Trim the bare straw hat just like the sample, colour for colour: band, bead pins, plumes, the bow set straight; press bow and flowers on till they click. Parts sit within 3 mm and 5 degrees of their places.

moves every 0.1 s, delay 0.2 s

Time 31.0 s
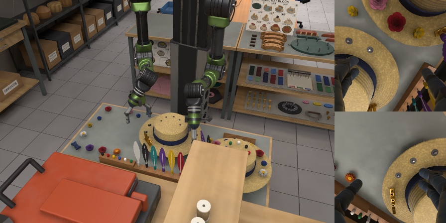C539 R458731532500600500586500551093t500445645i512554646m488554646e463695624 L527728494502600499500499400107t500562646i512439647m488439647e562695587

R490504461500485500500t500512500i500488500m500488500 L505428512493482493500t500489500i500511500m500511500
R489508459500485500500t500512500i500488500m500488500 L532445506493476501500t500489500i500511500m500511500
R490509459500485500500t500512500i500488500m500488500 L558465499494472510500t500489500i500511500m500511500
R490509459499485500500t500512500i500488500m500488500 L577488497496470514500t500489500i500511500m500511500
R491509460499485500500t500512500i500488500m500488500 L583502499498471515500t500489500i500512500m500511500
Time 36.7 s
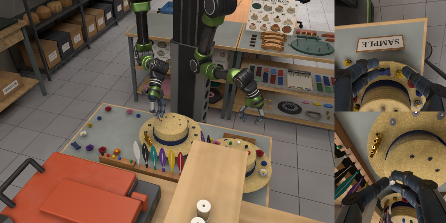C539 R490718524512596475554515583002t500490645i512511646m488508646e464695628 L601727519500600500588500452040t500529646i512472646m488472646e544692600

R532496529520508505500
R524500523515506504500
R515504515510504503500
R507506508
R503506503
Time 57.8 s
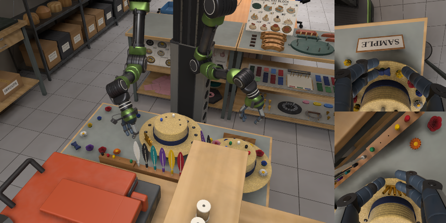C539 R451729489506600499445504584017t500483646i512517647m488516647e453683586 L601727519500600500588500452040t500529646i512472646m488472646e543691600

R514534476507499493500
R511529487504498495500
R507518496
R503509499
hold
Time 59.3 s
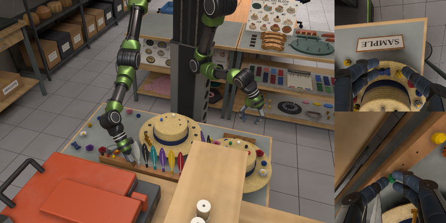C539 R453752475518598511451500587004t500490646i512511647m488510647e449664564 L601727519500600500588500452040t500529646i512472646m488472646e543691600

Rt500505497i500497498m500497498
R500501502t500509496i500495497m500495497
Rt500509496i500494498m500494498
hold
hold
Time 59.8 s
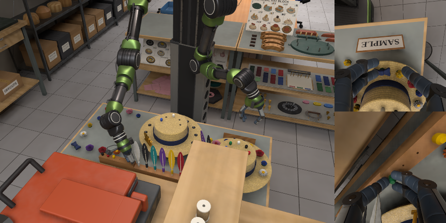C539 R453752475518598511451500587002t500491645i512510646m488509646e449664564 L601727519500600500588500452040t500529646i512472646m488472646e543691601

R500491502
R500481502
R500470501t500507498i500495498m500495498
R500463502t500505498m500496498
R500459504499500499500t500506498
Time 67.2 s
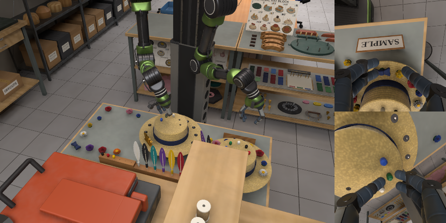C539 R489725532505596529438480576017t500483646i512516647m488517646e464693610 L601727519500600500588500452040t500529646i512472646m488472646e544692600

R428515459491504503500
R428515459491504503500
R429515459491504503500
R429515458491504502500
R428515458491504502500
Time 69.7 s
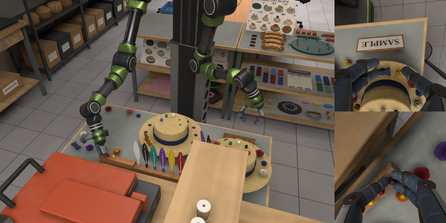C539 R417752488499600499451500587004t500490646i512509647m488512647e441677581 L601727519500600500588500452040t500529646i512472646m488472646e543691600

hold
Rt500507497i500494498m500494498
Ri500495498
hold
R500494501
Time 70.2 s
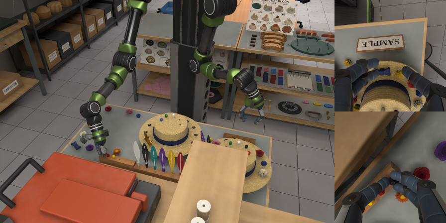C539 R417752488499600500451500587002t500491645i512508646m488511646e441677581 L601727519500600500588500452040t500529646i512472646m488472646e543691600

R500485501
R500474501
R500466501
R502461502499499499500
R505458504
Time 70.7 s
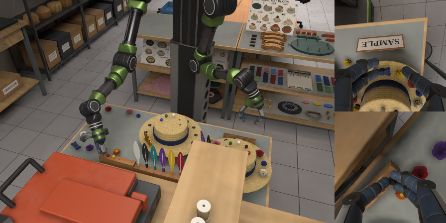C539 R417748488499600499451500587002t500491645i512508646m488511646e441679583 L601727519500600500588500452040t500529646i512472646m488472646e543691600

R518461510495496498500
R538468519490492497500
R558476528485488496500
R569481534482486495500
R574483537480485496500
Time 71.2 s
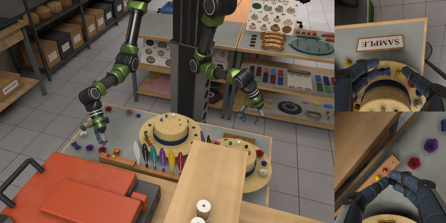C539 R424733491502600492446507584002t500491645i512508646m488511646e446685593 L601727519500600500588500452040t500529646i512472646m488472646e543691600

R575484537479485496500
R576484537480485497500
R576484536482486498500
R577485536487487499500
R579485537493490501500t500506498m500493497
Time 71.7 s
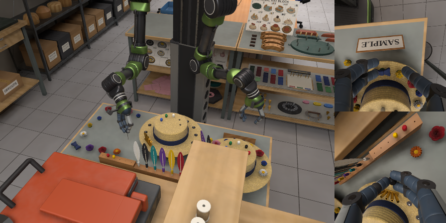C539 R454725505510594466431531566002t500491645i512508646m488511646e459695620 L601727519500600500588500452040t500529646i512472646m488472646e544692600

R578486536502493503500
R577487535510496505500
R572488532517499506500
R566489529521501507500
R560490526523503508500
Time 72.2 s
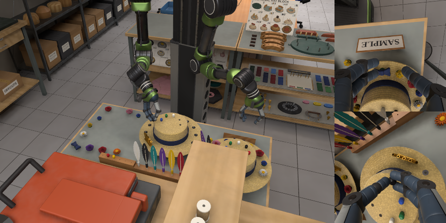C539 R486720519510593466423529556002t500491645i512508646m488511646e462696631 L601727519500600500588500452040t500529646i512472646m488472646e544692600

R556492524523503508500
R548495521521503507500
R537499516516502506500
R523502511510501504500
R511504506505501502500
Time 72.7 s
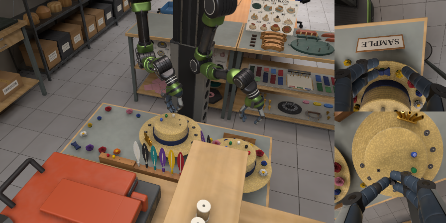C539 R509717530499600496423502564002t500491645i512508646m488511646e468694617 L601727519500600500588500452040t500529646i512472646m488472646e544692600

R503505503
R500504502
R499503501
R500501501
hold
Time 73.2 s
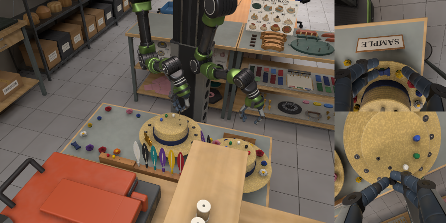C539 R513719532496600502424495565002t500491645i512508646m488511646e470694615 L601727519500600500588500452040t500529646i512472646m488472646e544692600

hold
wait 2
R499501501
R500503501500500499500
R500505500
R500506500
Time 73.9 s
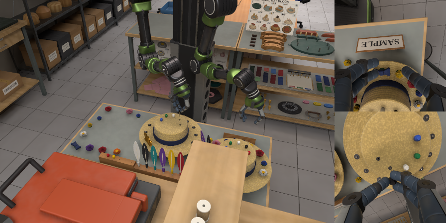C539 R513719532496600502424496565002t500491645i512508646m488511646e469694616 L601727519500600500588500452040t500529646i512472646m488472646e544692600

R500507501
R500507501
R500507501
R500507501
R499507501501500500500
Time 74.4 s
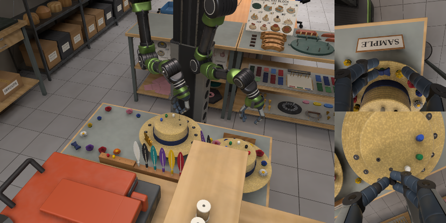C539 R513722531497600503424496565002t500491645i512508646m488511646e469694616 L601727519500600500588500452040t500529646i512472646m488472646e544692600

R499507501501500499500
R499507501i500496499m500493497
R499507501
R499507501500500499500
R499506501501500499500
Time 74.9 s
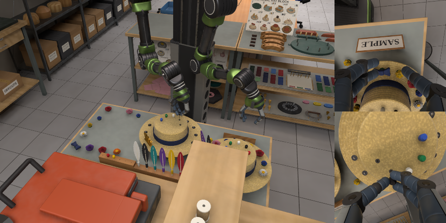C539 R513725531498600504424496565002t500491645i512508646m488511646e469694617 L601727519500600500588500452040t500529646i512472646m488472646e544692600

R499506501
R500507501
R500507501
R500507501
R500507501
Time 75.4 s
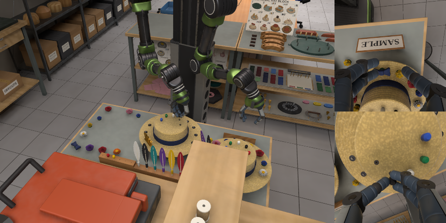C539 R513729531499600505424496565002t500491645i512508647m488511646e468694617 L601727519500600500588500452040t500529646i512472646m488472646e544692600

R500507501
R500507501
R500507501
R499506501
R499504501
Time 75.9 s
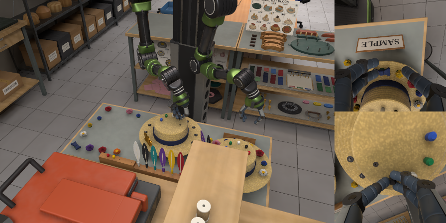C539 R513731531499600505424496565002t500491645i512508647m488511646e468694618 L601727519500600500588500452040t500529646i512472646m488472646e544692600

hold
hold
R500500502
hold
hold
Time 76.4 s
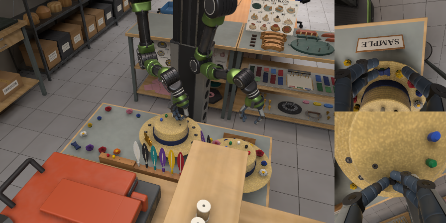C539 R513733531499600505424496565002t500491645i512508647m488511646e468694618 L601727519500600500588500452040t500529646i512472646m488472646e544692600

hold
Rt500504499i500497499m500495498
Rt500501500i500499500m500498500
Rt500499500i500501500m500501500
Rt500498500i500503500m500502500
Rt500497500i500504500m500504500
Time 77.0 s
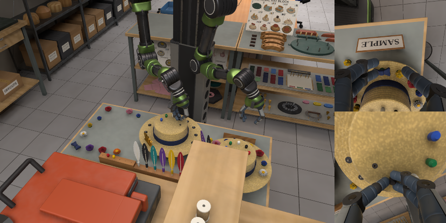C539 R513733531499600505424496565003t500490646i512508647m488511646e468694618 L601727519500600500588500452040t500529646i512472646m488472646e544692600

Rt500495500i500506500m500505500
Rt500495500i500507500m500506500
Ri500505500m500503500
Rt500498500i500502500m500499500
Rm500498500
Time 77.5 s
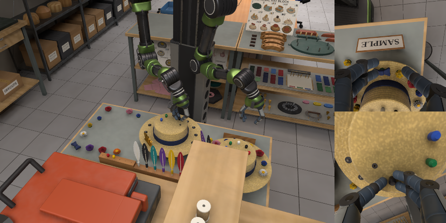C539 R513733531499600505424496565015t500485646i512515647m488517646e468694618 L601727519500600500588500452040t500529646i512472646m488472646e544692600

R500497501
R500489501
R497480499
R485476492
R469480484500501500500
R452491474500502500500
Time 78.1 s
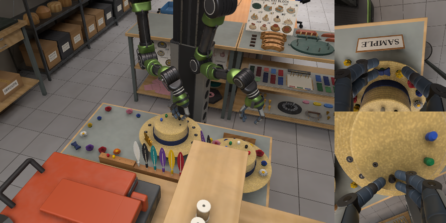C539 R513729531499600505424496565016t500483646i512516647m488516646e468694617 L601727519500600500588500452040t500529646i512472646m488472646e544692600

R440502467500503500500
R433510464500504500500
R430512463500505500500
R429513464500506501500
R429513464499507501500
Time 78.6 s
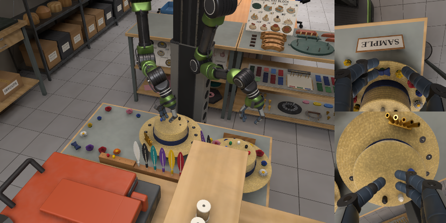C539 R492728519499600505426496567016t500483646i512516647m488516646e465693610 L601727519500600500588500452040t500529646i512472646m488472646e544692600

R429513465498508501500
R428513466497509501500
R428513467497510501500
R428513467497511501500
R428513467498511500500
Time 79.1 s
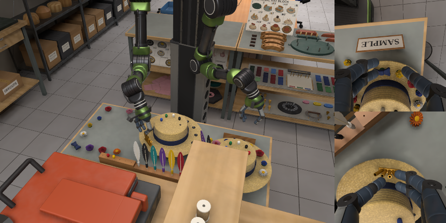C539 R462733504500600504434497575016t500483646i512516647m488516646e458689599 L601727519500600500588500452040t500529646i512472646m488472646e544692600

R429513467498511500500
R432512468497510500500
R439512472497509500500
R456513480498507501500
R473514488
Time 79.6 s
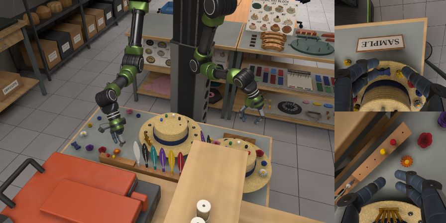C539 R433739489501600501446499584016t500483646i512516647m488516646e447681585 L601727519500600500588500452040t500529646i512472646m488472646e543691600

R489511495499502501500
hold
R500501501
hold
hold
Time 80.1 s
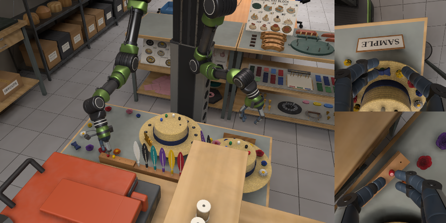C539 R424744485500600500450500587016t500483646i512516647m488516646e444678581 L601727519500600500588500452040t500529646i512472646m488472646e543691601

R500501501
R501508501
R501516502t500504500i500496500m500496500
R502522502t500505500i500495500
R501522502t500505500i500495500m500496500
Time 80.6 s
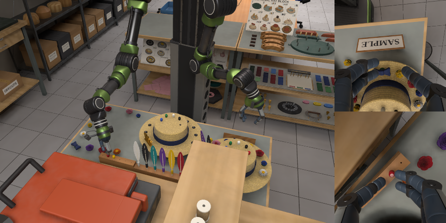C539 R424746485500600500450500587015t500484646i512516647m488515646e444678581 L601727519500600500588500452040t500529646i512472646m488472646e543691600

R501516502t500505500i500495500m500495500
R500508501t500505500i500495500
Rt500501500i500498500m500498500
Rt500503498i500498499m500499499
Rt500506497i500496498m500496498
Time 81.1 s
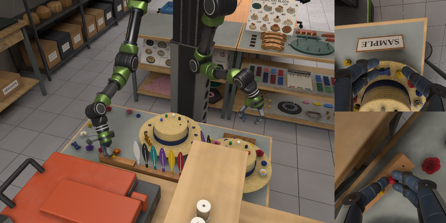C539 R424752485500600500450500587004t500489646i512510647m488511647e443677580 L601727519500600500588500452040t500529646i512472646m488472646e543691600

Rt500508496i500495497m500495497
Ri500494498m500495498
Ri500495498
hold
Rt500506498
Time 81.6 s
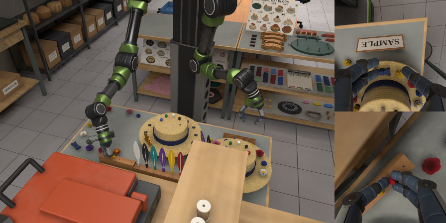C539 R424752485500600500450500587002t500491645i512509646m488510646e443678580 L601727519500600500588500452040t500529646i512472646m488472646e543691600

R500495501
R500486501
R500475501
R500467501
R501462502
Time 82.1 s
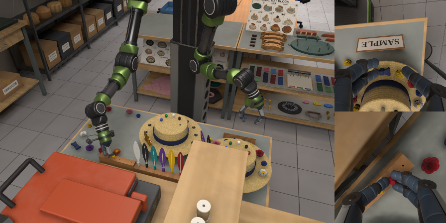C539 R424749485500600500450500587002t500491645i512509646m488510646e444678581 L601727519500600500588500452040t500529646i512472646m488472646e543691600

R502460502499497499500
R506464503497489499500
R511473505493477500500
R517483507490467501500
R521489508488461502500
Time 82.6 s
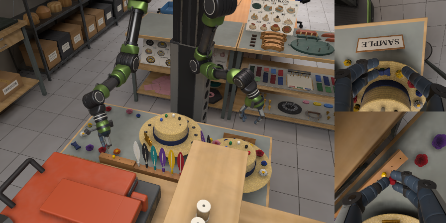C539 R425735486500600496442503581002t500491645i512509646m488510646e444680584 L601727519500600500588500452040t500529646i512472646m488472646e543691600

R522493508487459503500
R522494507487458504500
R522495507487458506500
R522495508486459507500
R522496508486459509500
